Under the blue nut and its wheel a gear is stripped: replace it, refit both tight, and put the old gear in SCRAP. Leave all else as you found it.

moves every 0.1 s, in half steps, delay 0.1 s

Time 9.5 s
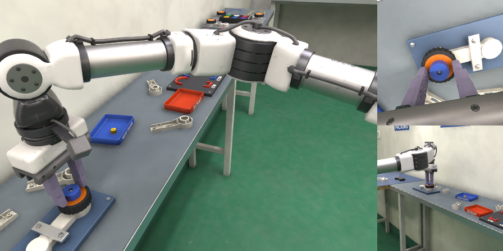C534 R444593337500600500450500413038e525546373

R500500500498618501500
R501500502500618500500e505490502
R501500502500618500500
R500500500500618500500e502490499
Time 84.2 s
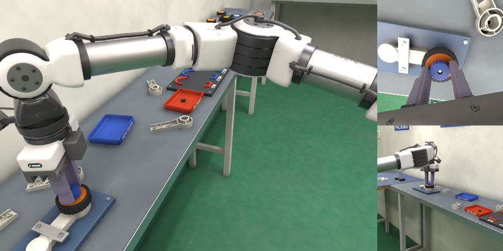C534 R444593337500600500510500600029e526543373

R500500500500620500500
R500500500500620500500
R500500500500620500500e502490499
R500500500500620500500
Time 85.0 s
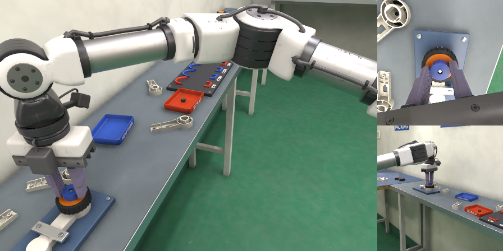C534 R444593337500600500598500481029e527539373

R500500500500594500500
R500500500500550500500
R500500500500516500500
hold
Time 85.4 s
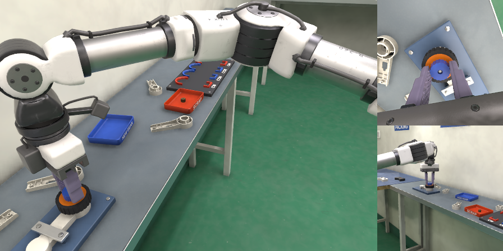C534 R444593337500600500575500433029e527538373

hold
R500500500500500500510
R500500500500500500509
hold
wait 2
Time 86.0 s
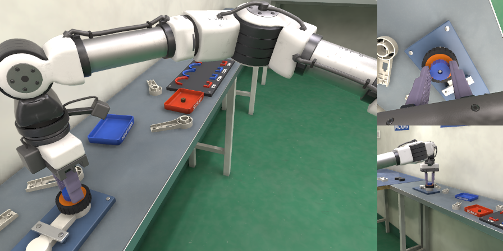C534 R444593337500600500574500433036e527538373

hold
R500500500500496500500
R500500500500484500500e502494499
R500502500500464500500
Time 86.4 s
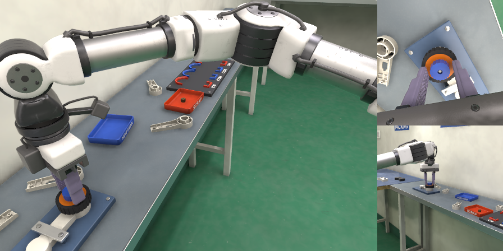C534 R444593337500600500575500434038e527538373

R500500500500432500500
R500500500500404500500e499512503
R500500500500390500500
R500500500500388500500e498508501
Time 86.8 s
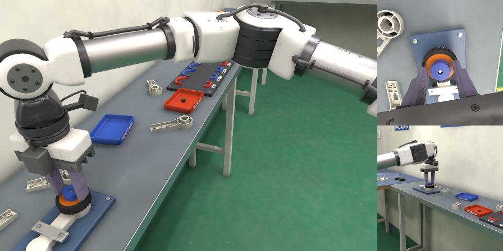C534 R444593337500600500598500480038e527539373

R500500500500388500500
R500500500502386499500e500506500
R500500500502386499500
R500500500500386500500e498508501
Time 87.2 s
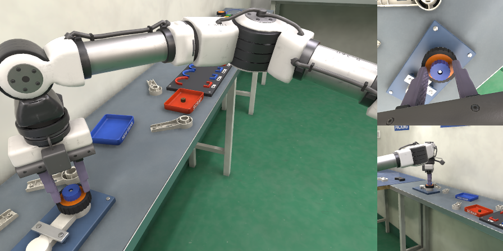C534 R444593337500600500583500555038e526541373

R500500500500388500500
R500500500500386500500e498506501
R500500500500386500500
R500500500500386500500
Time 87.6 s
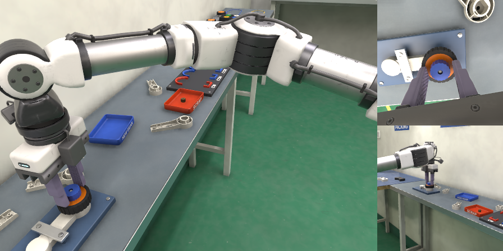C534 R444593337500600500519500598038e526542374

R500502500502388499500e500506500
R500500500502388499500
R500498500500386500500e497502499
R500500500500386500500
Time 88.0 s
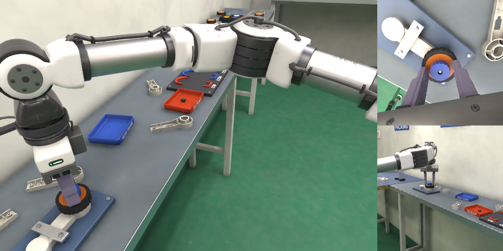C534 R444593337500600500444500583038e526544374

R500502500500386500500e501506502
R500500500502388499500
R500500500502388499500e497502497
R500500500500386500500
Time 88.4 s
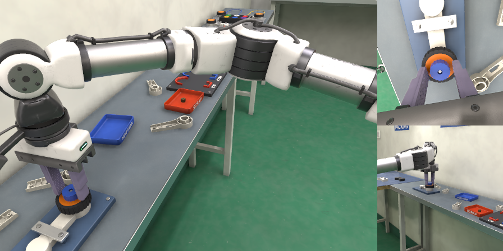C534 R444593337500600500402500519038e526545374

R500500500500386500500e501504502
R500500500500386500500
R500500500502388499500e497502497
R500502500500388500500
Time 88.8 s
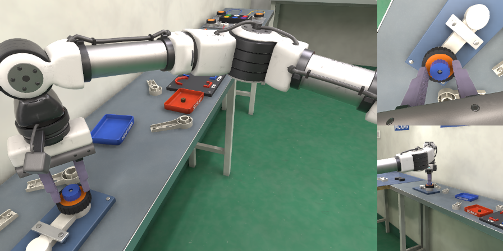C534 R444593337500600500418500443038e526546374

R500500500500386500500e497500499
R500500500500394500500
R500498500500430500500
R500500500500470500500
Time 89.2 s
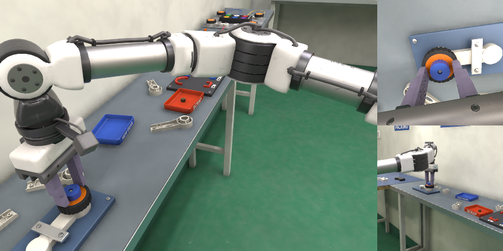C534 R444593337500600500478500403038e525547374

hold
R500500500500500500462
hold
hold
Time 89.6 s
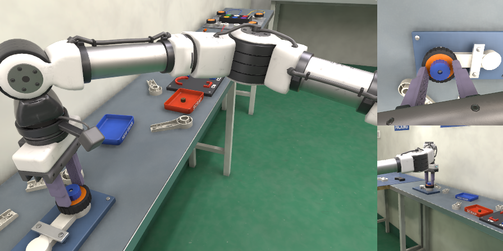C534 R444593337500600500484500401038e525548374

hold
R500500500500504500500
R500500500500518500500
R500500500500536500500e503494501
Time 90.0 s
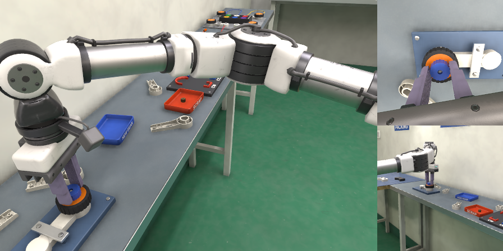C534 R444593337500600500482500402029e525548374

R500500500500568500500
R500500500500594500500
R500500500500608500500e499494498
R500500500500612500500
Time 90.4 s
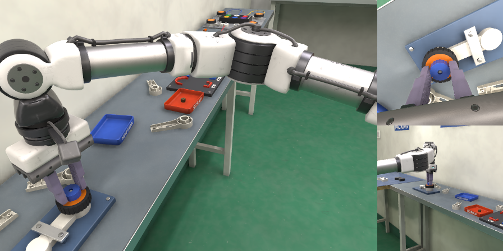C534 R444593337500600500436500423029e525547374

R500500500500612500500e499492498
R500500500500612500500
R500500500501612502500e500492500
R500500500501612502500
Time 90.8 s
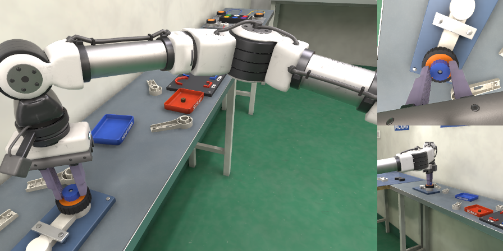C534 R444593337500600500400500490029e526546373

R500500500500612500500e505492502
R500500500501612502500
R500500500501612502500e503492501
R500500500501612502500
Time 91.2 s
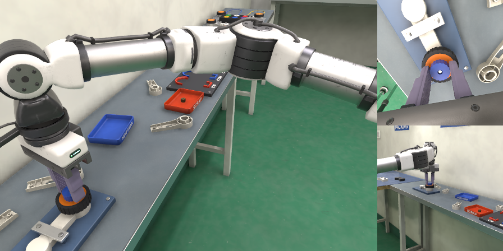C534 R444594337500600500422500563029e526545374

R500500500501612502500e503492501
R500500500501612502500
R500500500501612502500e503490501
R500500500500612500500
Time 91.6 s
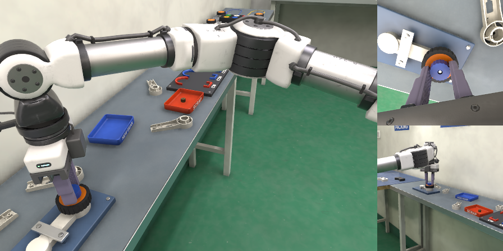C534 R444594337500600500489500599029e526544374

R500500500500612500500e502488499
R500500500500612500500
R500500500500612500500e501484497
R500500500500612500500
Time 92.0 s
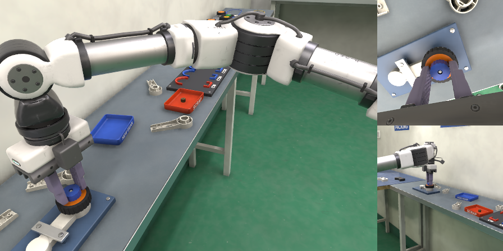C534 R444594337500600499562500578029e526542373

R500500500500612500500
R500500500500612500500e502492499
R500500500500600500500
R500500500500584500500
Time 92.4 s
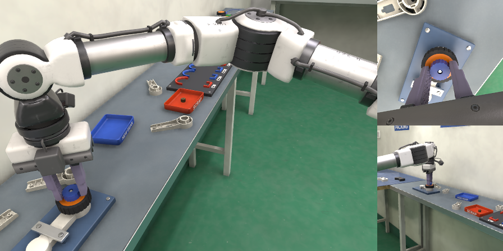C534 R444594337500600500599500516030e526540373

R499500503500568500500
R501500502500552500500e502490499
R501500502500530500500
hold
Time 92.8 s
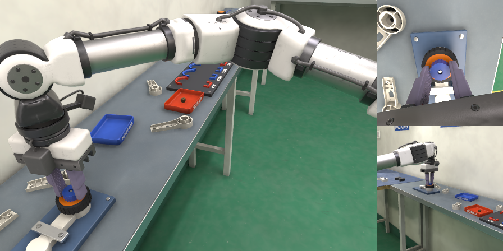C534 R444594337500600499597500476029e527539373

hold
R500500500500506500518
hold
hold
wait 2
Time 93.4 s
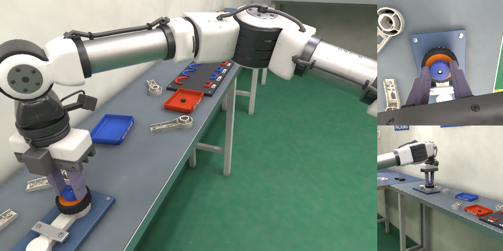C534 R444594337500600500597500474037e527539373

hold
R500496500
R500480500
R502456499
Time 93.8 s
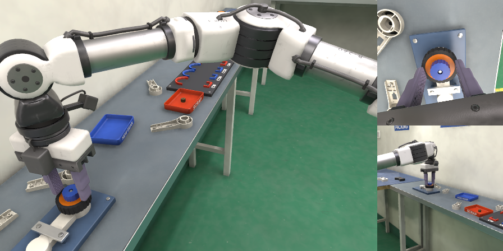C534 R444593337500600500596500472046e527538373

R510426498
R520404497e514452497
R539398496e526444508
R552408496e535446515
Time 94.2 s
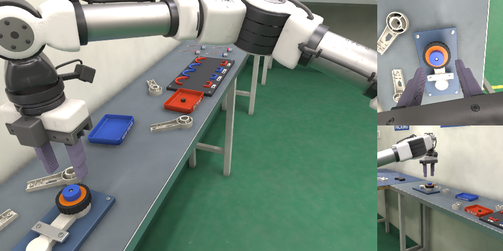C534 R447578337500600500596500472046e528533372

R551432494
R541458496
R523480498
R508494499
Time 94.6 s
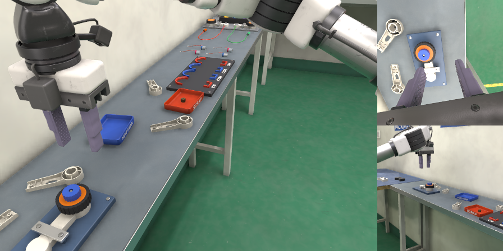C534 R456565336500600500596500472046e535524376

hold
hold
hold
hold
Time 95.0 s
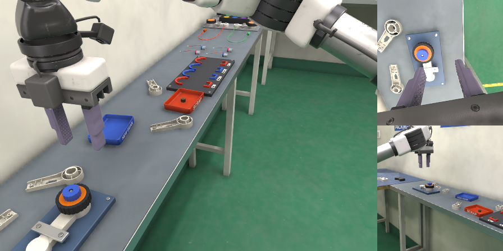C534 R457565336500600500596500472046e535524376

hold
hold
hold
hold
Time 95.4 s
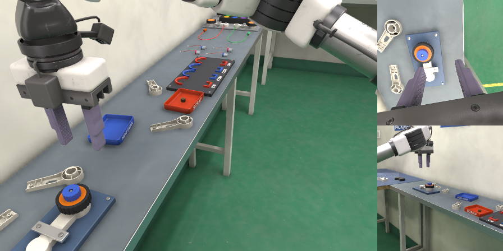C534 R457565336500600500596500472046e535524376

done
